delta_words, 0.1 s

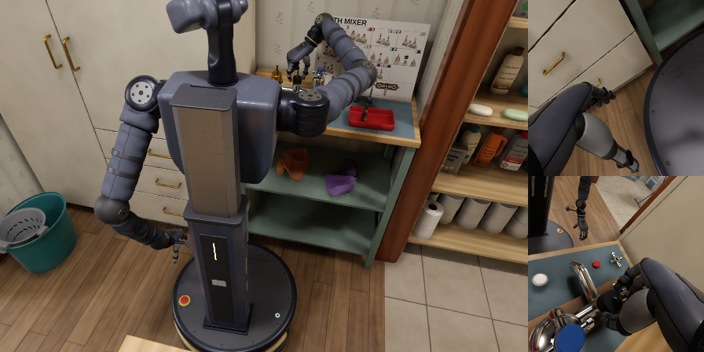R 141 704 1329, 0 100 0, -93 0 -36, 26, tips 16 18 124, 15 74 125, 6 45 63, -10 42 57, -22 41 51. L -334 1264 902, 0 100 0, -16 0 -99, 96, tips 15 12 123, 21 -106 124, 4 -106 125, -13 -107 122, -28 -104 102. Base. Camera 1673, 1 68 73, 100 -1 0

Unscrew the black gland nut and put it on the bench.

R right 1 near 1 cw 26 open 1t499500500i500500500m500499506r500499504l500499503 L right 0 tipaway 0 B500500500
